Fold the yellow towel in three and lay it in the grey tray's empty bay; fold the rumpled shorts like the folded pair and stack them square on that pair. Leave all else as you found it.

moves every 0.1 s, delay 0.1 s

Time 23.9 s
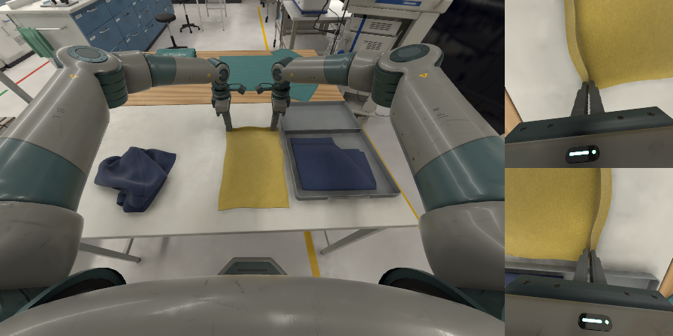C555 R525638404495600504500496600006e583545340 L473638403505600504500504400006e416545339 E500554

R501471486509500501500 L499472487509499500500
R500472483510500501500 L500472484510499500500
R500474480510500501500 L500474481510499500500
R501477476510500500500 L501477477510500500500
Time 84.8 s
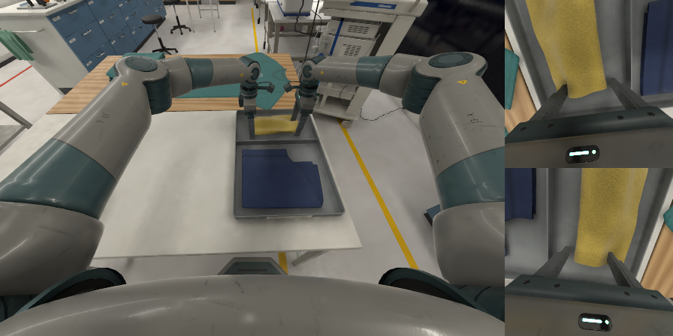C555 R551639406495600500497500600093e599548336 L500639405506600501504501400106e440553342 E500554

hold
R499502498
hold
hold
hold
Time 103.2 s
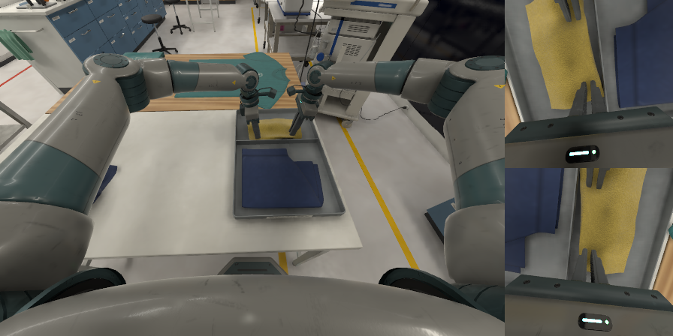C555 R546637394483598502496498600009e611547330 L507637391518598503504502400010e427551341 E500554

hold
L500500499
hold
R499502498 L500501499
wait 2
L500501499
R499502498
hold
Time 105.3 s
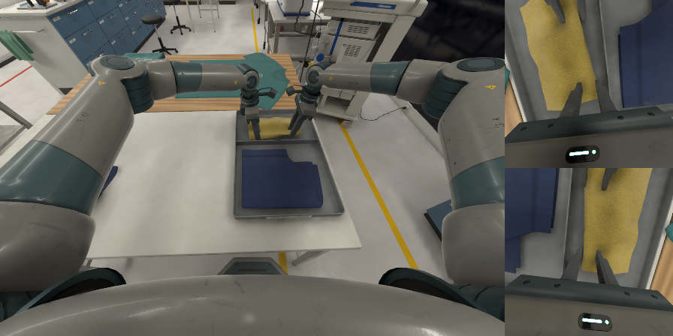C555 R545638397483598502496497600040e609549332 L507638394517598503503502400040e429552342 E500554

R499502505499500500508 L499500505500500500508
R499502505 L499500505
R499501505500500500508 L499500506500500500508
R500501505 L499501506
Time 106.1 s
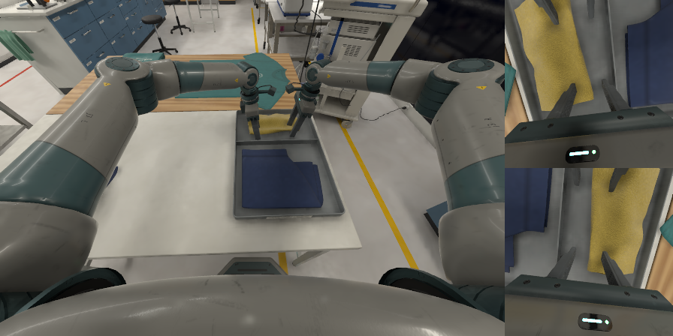C555 R545638401482598502496497600064e606549333 L507638397517598503503502400063e431553342 E500554

R499501505499500500508 L500500505500500500508
R499501504 L499500505
R499501504499500500507 L499500504500500500508
R499501504 L499500504
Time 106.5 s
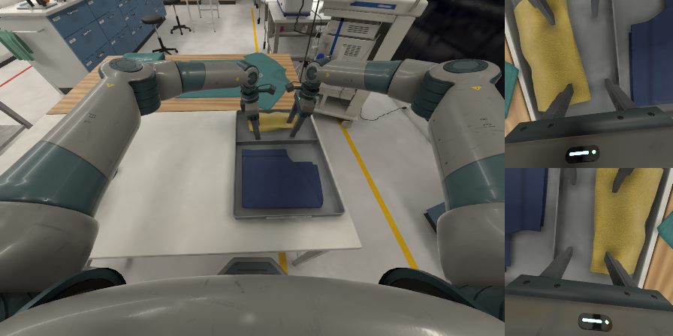C555 R545638403482598502496497600079e605550334 L507638399517598503503503400079e432553342 E500554

R499501504500500500508 L499500505500500500507
R499501505 L499500505
R499501505499500500508 L499500505500500500508
R499501505 L499499505
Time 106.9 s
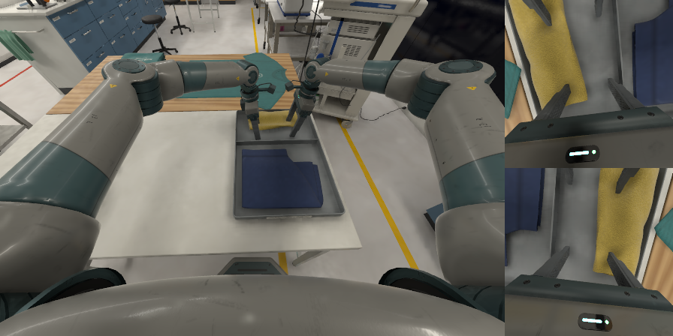C555 R545638405482598502496497600094e603551334 L507638401517598503503503400094e434554342 E500554

R500501504499500499508 L499499505500500500508
R500501504 L499500504
R500501504500500500508 L500500504500500500508
R499500504 L500500504
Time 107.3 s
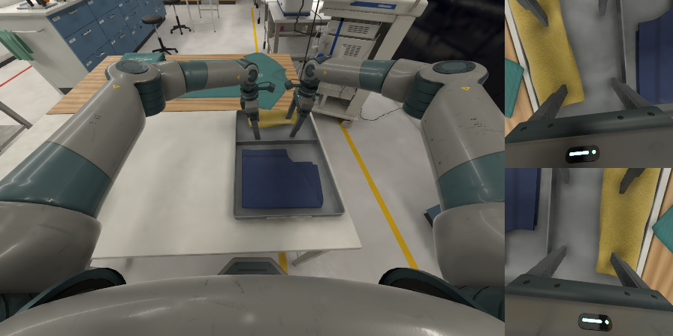C555 R545638407483598502496497600110e601551335 L506638403517598503503503400110e435554342 E500554

R499500504500500500508 L500499505500500500508
hold
hold
hold
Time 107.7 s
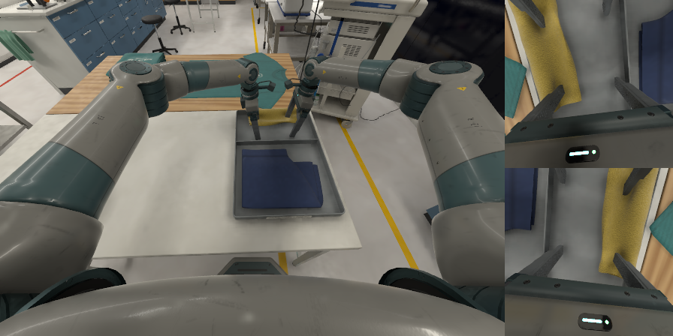C555 R545638408482598502496497600125e600552335 L507638405517598503503503400125e437555342 E500554

R500500500
hold
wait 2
R500500498499500500492 L499500498500500500492
R500500496 L499500496
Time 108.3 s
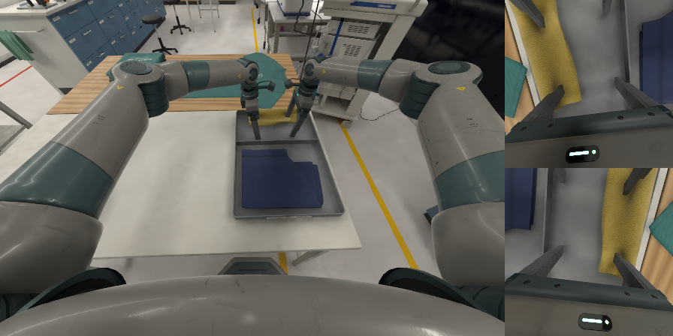C555 R545638408482598502496497600118e600552335 L507638405517598503503503400125e437555342 E500554

R500501492499500500492 L499500494500500500485
R500501490 L499499492
R500500490499500500492 L500499491499500500493
R500500490 L500499491
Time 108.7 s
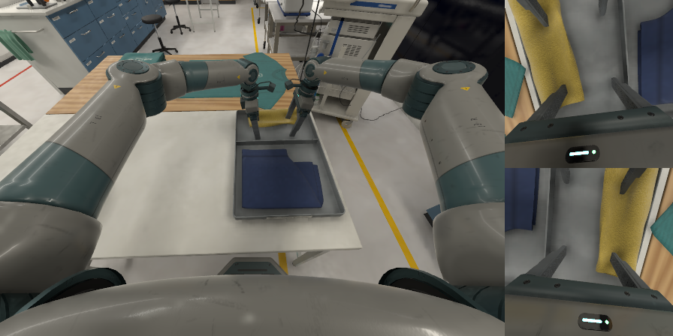C555 R545638406482598502496497600102e602551334 L506638403517598504503503400104e435554342 E500554

R500501490499500499492 L500500492499500499493
R500501490 L499500492
R500501489499500500492 L499500492500500500492
R500500489 L499499492
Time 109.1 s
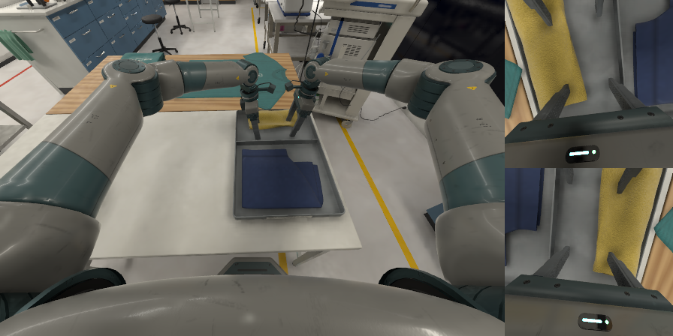C555 R545638404483598503496497600086e604550334 L507638401518598503503503400089e433554342 E500554

R500501489499500500492 L500500492500500500493
R500501490 L500500492
R500501490499500500492 L500500492499500500493
R500501490 L500500492
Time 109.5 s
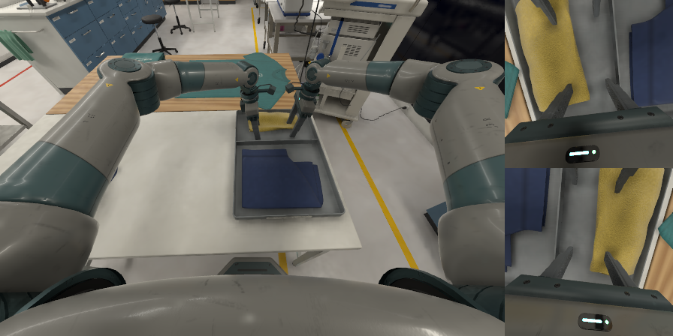C555 R545638401482598503496497600071e606550333 L507638399518598504503503400075e431553342 E500554

R500501490499500500492 L500500492499500500493
R500501490 L499500492
R500501490499500500492 L499500492500500500492
R500501490 L499500492
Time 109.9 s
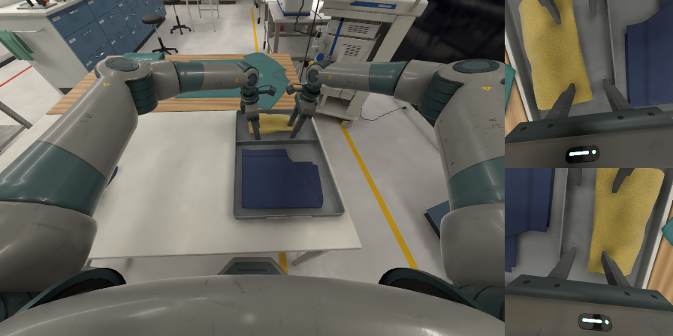C555 R545638399482598503496496600055e608549331 L507638396517598503503503400060e430553342 E500554

R499501489499500500492 L499500492500500500493
R500500489 L500500492
R500501491 L499500494
R500501494
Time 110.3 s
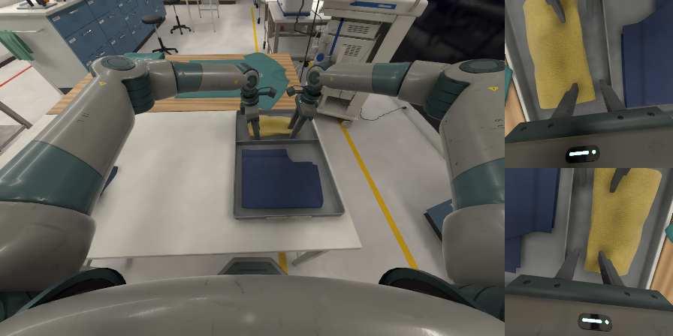C555 R545638396482598503496496600047e610549331 L507638394517598504503503400053e429552342 E500554

L500499497
hold
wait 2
R500496497498500499500 L499500499
R500491497
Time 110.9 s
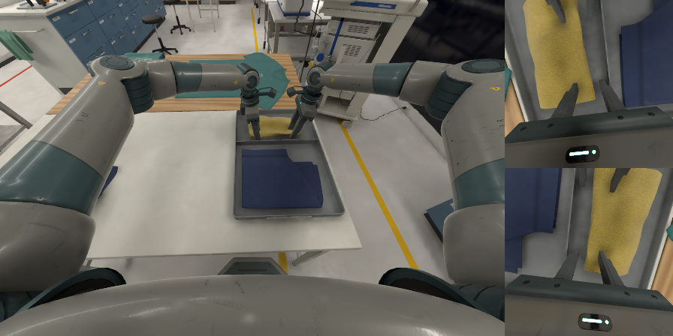C555 R546638395482598502496497600047e611549330 L507638394517598503503503400053e428552342 E500554

R500484498497501500500
R501477499
R504474500497501501500
R509473502498500502500
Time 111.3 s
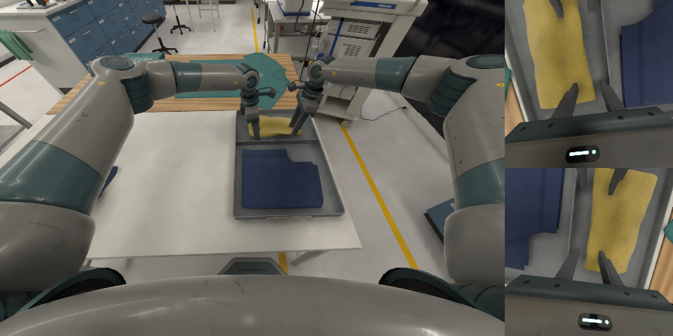C555 R546631395482598500497500600047e611546330 L507638394517598503503503400053e428552341 E500554

R517476503498500504500
R525480505499500505500
R534483505499500506500
R540486506500500506500
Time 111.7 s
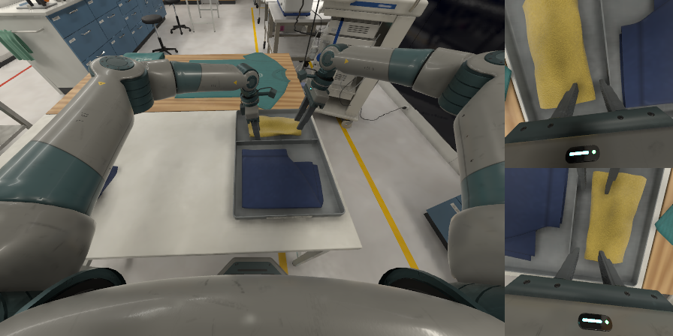C555 R554624397477597498497501600047e616545327 L507638394517598503503503400053e428552341 E500554

R543489506500500506500
R543492506500500506500
R541495505500500507500
R539498505500500507500e512508491
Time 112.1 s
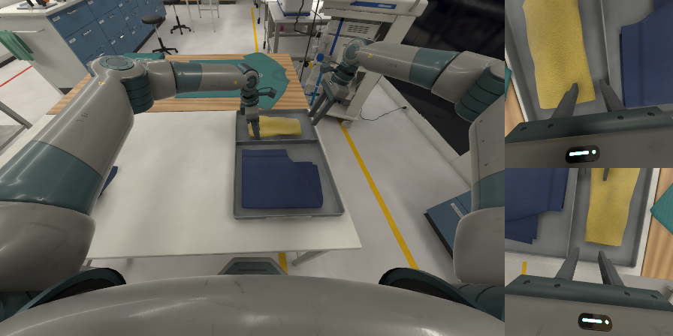C555 R567622399470596498497501600047e621546324 L507638394517598503503503400053e428552342 E500554

R538500503500500507500
R537501503500500507500
R537503503500500507500
R536505503500500507500
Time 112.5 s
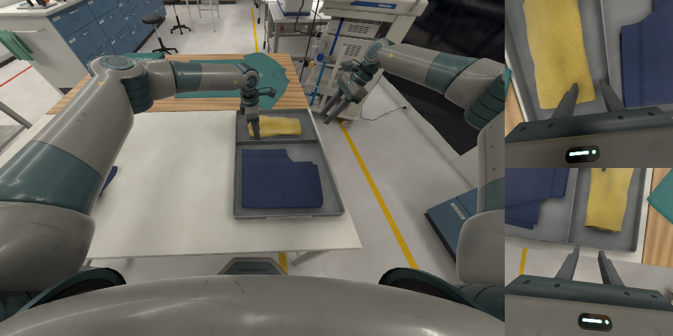C555 R582622401461592497496501600047e627550320 L507638394517598503503503400053e428552342 E500554

R533506502500500507500
R527506501500500506500
R520505500
R513504499500500502500
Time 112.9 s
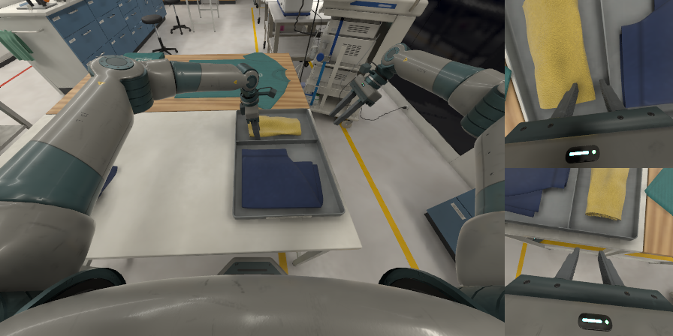C555 R592624402454589497496501600047e628554319 L506638394517598503503503400053e428552341 E500554

R507502499
hold
hold
hold
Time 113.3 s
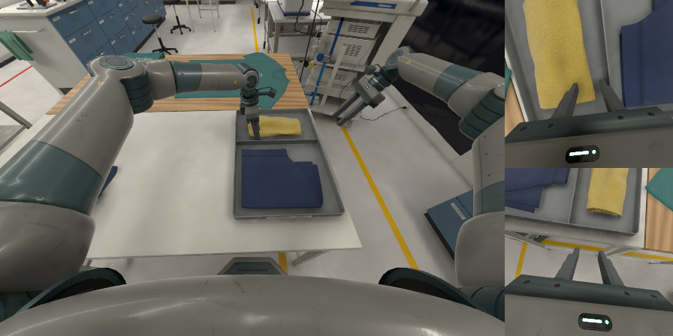C555 R594625402453588497496501600047e628555319 L506638394517598503503503400053e428552341 E500554

R495497499 L499497499
R490496499501500498500 L499495499
R482494498502500495500 L499491499
R475493497503501493500 L499487499501500500500
R466492497504501491500 L498483499502499501500
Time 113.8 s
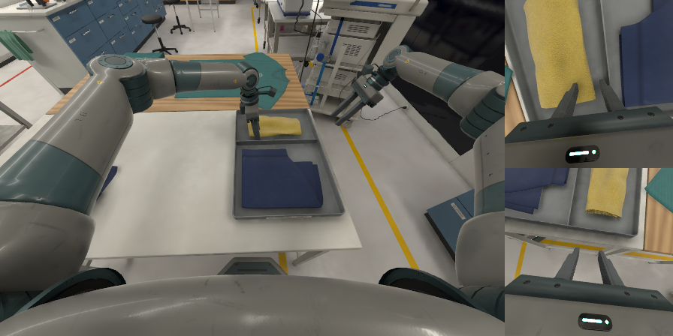C555 R590624402456590498496500600047e629553318 L506637393517598503503503400053e428551341 E500554

R460493496505501489500 L497482499502499501497
R455496496505500488500e489482508 L496485500502499502500
R453498496506501488500 L494488501503500503500
R452501495506501487500 L492491501504500504500
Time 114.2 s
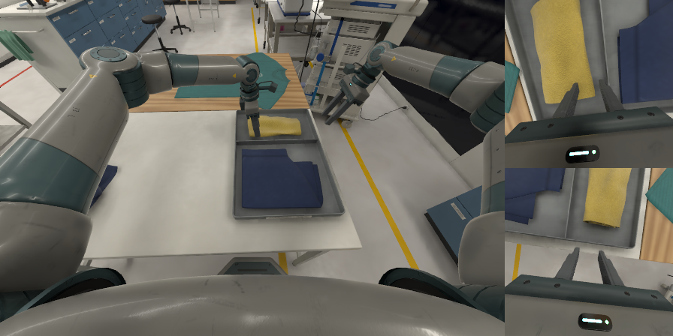C555 R577623401468595504497495600047e627547319 L506632394515599506504505400050e427547341 E500554

R452503494506501487500 L490493501504500504500
R454505493506501487500 L489494501504500504500
R457508494506501488500 L488496501504499504497
R464512494506501490500 L490500501505499505500
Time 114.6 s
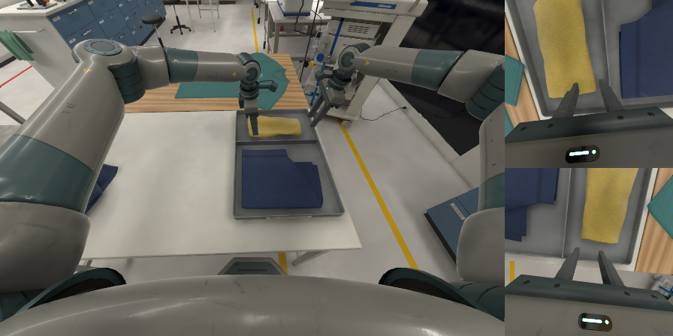C555 R562625400483598511497488599047e620542324 L503630395511599510504510401050e426544341 E500554

R472516495505501492500 L492504499506500504500
R481515496504501494500 L495506499505500504500
R487513497 L497505499
L498503499502500501500
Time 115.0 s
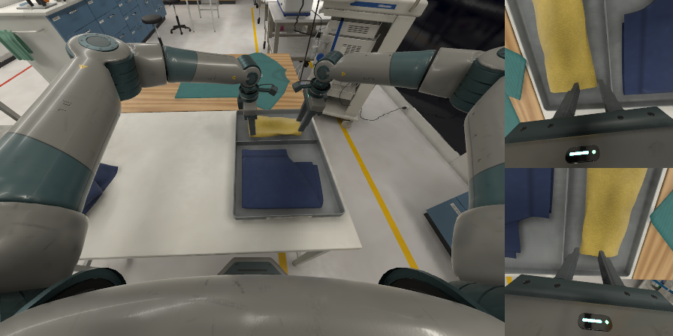C555 R553630398493598517497483599047e615542328 L500631395506599516504516401047e426542341 E500554

hold
hold
hold
R499499499
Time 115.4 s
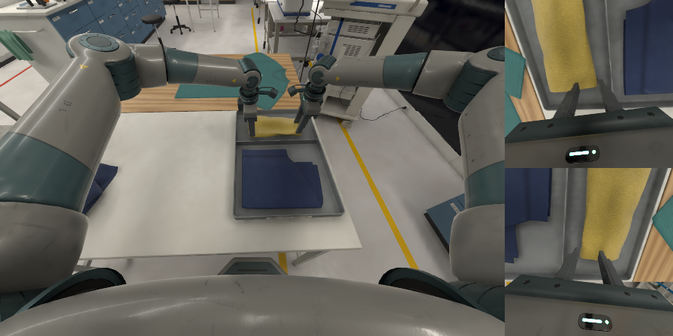C555 R551631398494598517497483598047e614542328 L500632395505598517503517402047e426542341 E500554

hold
R499500499 L499500499
R499502499500500499500 L499502499
R499505498499500499500 L499506499499499501500
R500508498498500499500 L499510498498499501500
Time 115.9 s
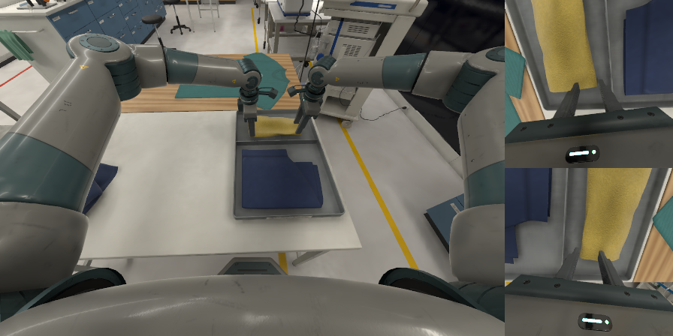C555 R551632398494598517497483598047e614543328 L500632395505598517503517402047e426543341 E500554

R500511498 L499513498
R500512498498500500500 L499514498498500500500
R500511498498500500500 L500512499498500500500
R499509498 L500509498498500500500
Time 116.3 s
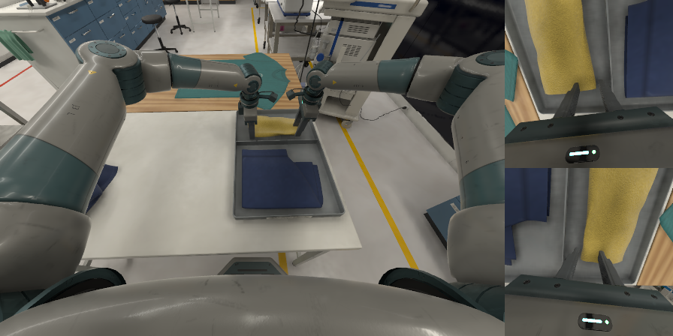C555 R551636398494599514497485599047e613545329 L500637395504599515504515401047e427545341 E500554

Re493502504 L500506498
R499502498499500499500
hold
hold
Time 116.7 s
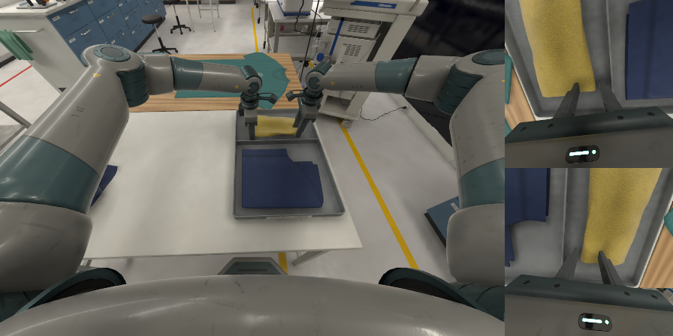C555 R551637398495599513497486599047e612544330 L500638394504599513504513401047e428547341 E500554

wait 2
R500501499 L499500499
L499501499
hold
R499501499
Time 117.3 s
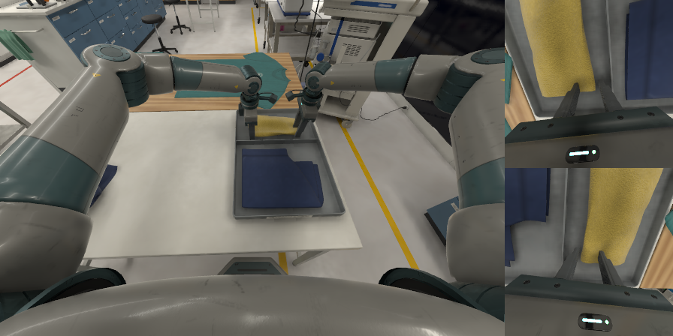C555 R551637398495599513497487599047e611544330 L500638395504599513504513401047e428547342 E500554

L499501499
hold
R500501499
R500502499 L499501499
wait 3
R499501499500500500495 L499501499499500500495
hold
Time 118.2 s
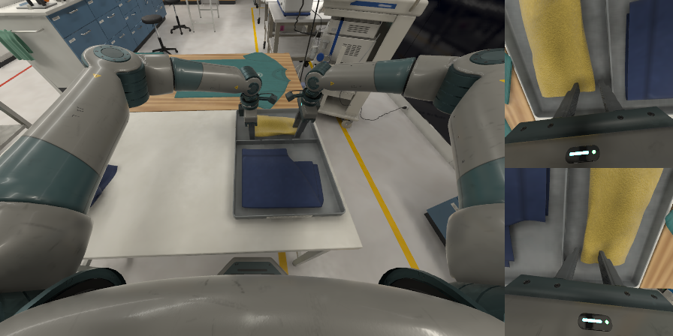C555 R551638398495599513497486599042e611544330 L500639395504599514504513401042e428547342 E500554

L500501499
R500502498 L500501499500500500500
R500502498499500500490 L500501499500500500494
R500502498499500500490
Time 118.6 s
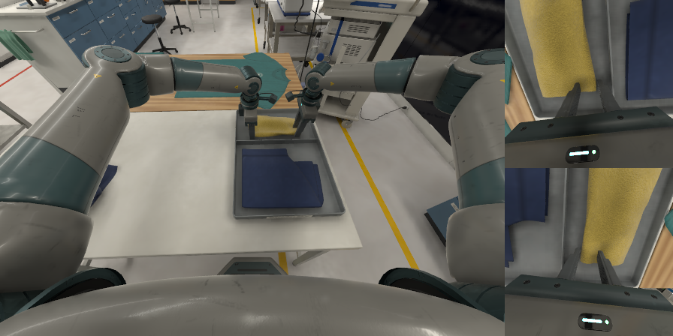C555 R551638398495599514497486599032e611544330 L500639395504599514504513401036e428548342 E500554

R500502498499500500504
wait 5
L499502498
hold
hold
L499501498499500500497
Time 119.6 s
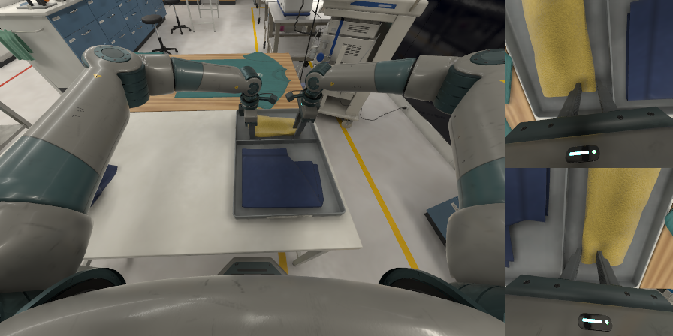C555 R551638398495599514497486599036e611545330 L500639395504599514504514401036e428548342 E500554

L499501498499500500509
hold
L500502499
hold
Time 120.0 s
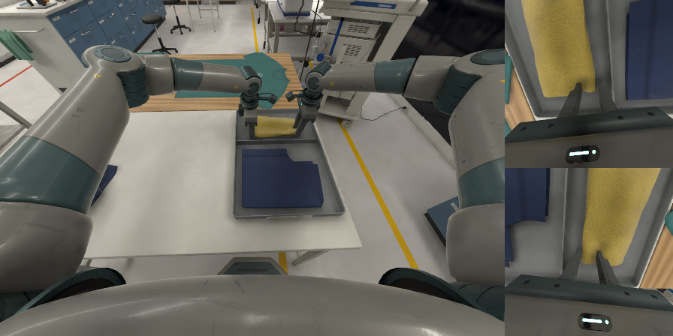C555 R551638398495599514497486599036e611545330 L500639395504599513504513401035e428548342 E500554

L499501499
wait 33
R500503499499500500490 L500501499500500500490
R500502499499500500490 L500501499500500500490
hold
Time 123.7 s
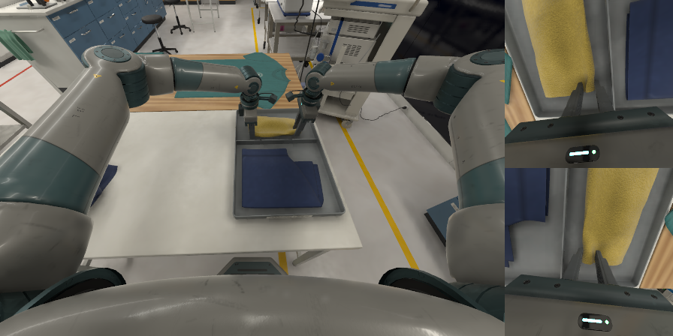C555 R551638398495599514497486599027e611545330 L500639395504599514504513401026e428548342 E500554

R500502498499500500503 L499502498499500500504
R500502498499500500496 L499502498499500500497
L499501499
hold
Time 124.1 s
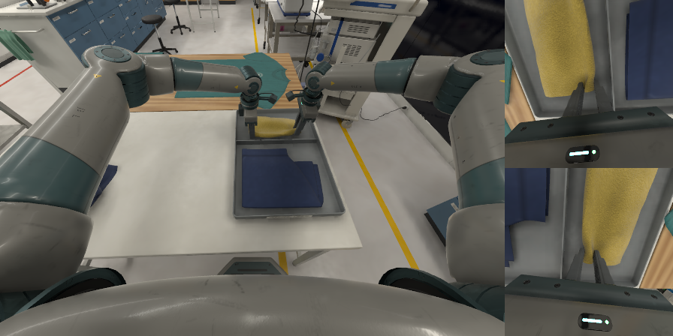C555 R551637398494599513497487599023e611545330 L500639395504599513504513401024e428548342 E500554

hold
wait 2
R500503498500500499494 L500502499500500500494
hold
R500503498499500500494 L499502499500500500494
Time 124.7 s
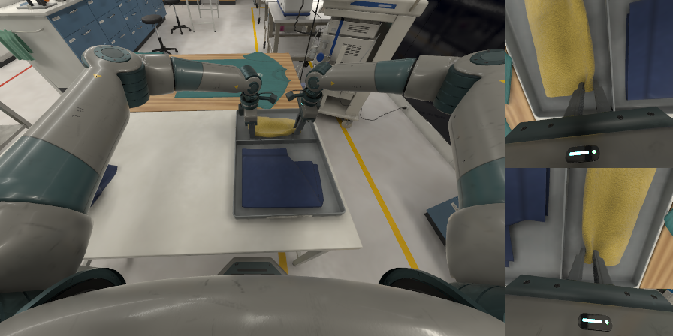C555 R551637398495599514497486599018e611545330 L500638395504599513504513401019e428548342 E500554

R500503498499500500500 L499502499
R500503498499500500495 L499502499500500500495
hold
hold
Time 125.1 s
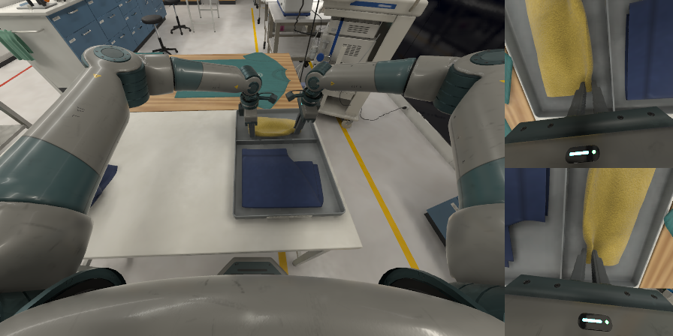C555 R551637398494599514497486599013e611545330 L500638395505599513504513401014e428547342 E500554

hold
R500503498499500500496 L499503500500500500495
hold
R500503498499500500504 L499503500
hold
L499503500500500500496
hold
L499502499
R500500499 L499500500
R500496499 L499496500
R500489499500500499500 L499489501501500500504
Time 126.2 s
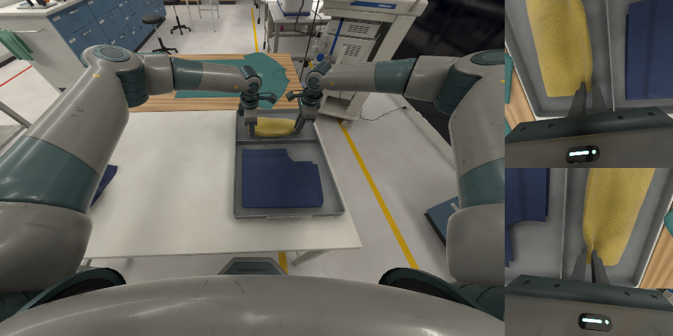C555 R551637398494599514497486599012e611545330 L500638395505599514504514401013e428547342 E500554

R500482500501500499500 L499482502502500500500
R499474502503500500500 L499474504503501500504
R499468504504500500500 L499468506504501500500
R499466507505500500500 L499465509505500501500
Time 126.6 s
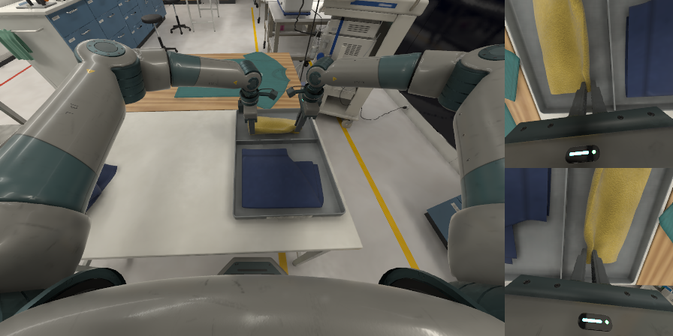C555 R551631398495599515496485599012e612541329 L500632396505599516503516401011e427542341 E500554

R499465511505500500500 L498465512505500501500
R499467515505500500500e496484500 L498466516505500500500
R499467517505500500500 L499467518505500500500
R499467519505500500500 L499467519505500500500
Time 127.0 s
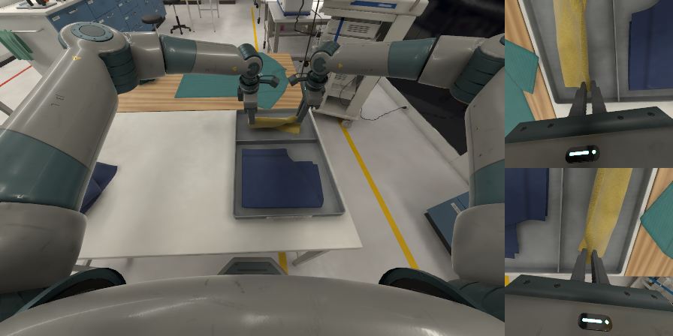C555 R551622402494598520496480598012e613537328 L500622400504598521503521402011e427538341 E500554

R499468518505500500500 L499467519505500500500
R499468518505500500500 L499468519505500500500
R499469517505500500500 L499469519505500500500
R499473515504500500500 L499472517504500500500
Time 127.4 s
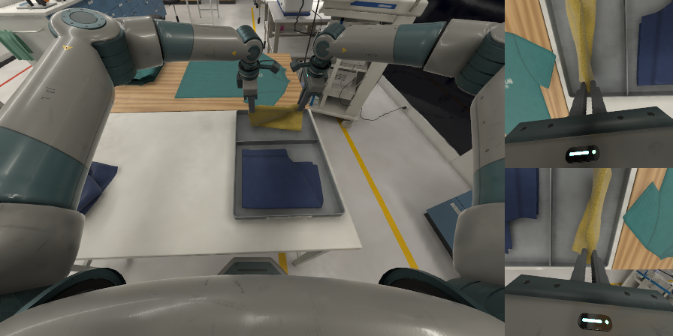C555 R551610409494596526496474596012e611531328 L500610407504596527503527404011e429532340 E500554

R499477513504500500500 L499476514503500500500
R499483510 L499482510
R499488507 L499487507502500500500
hold
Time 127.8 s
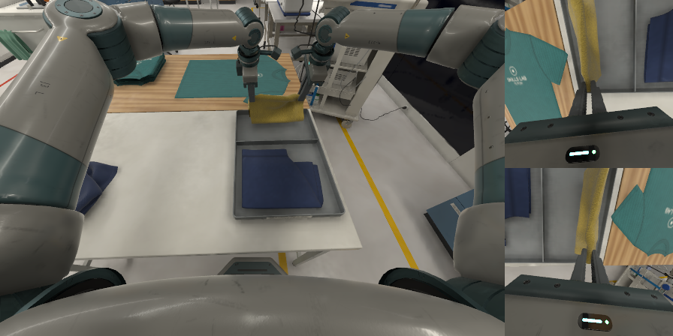C555 R551603414494595529496470595012e609529328 L500603412504595530503530405011e430529339 E500554

R499496501
hold
L499499499
hold
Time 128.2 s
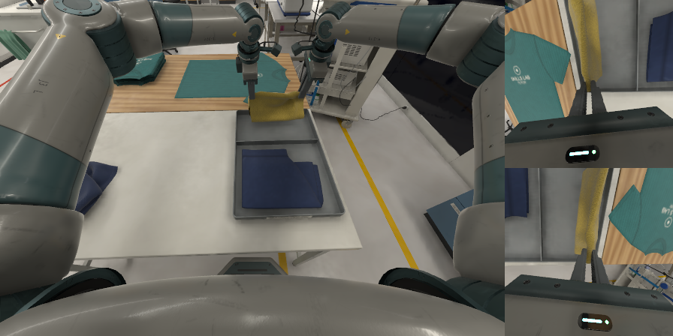C555 R551602415494595530497470595012e609529329 L500602413504595531503531405011e430529339 E500554

hold
hold
hold
hold
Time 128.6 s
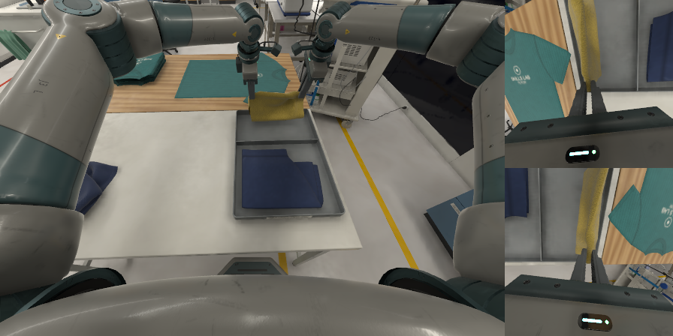C555 R551602415494595530497470595012e609529329 L500602413504595531503531405011e430529339 E500554

hold
hold
hold
hold
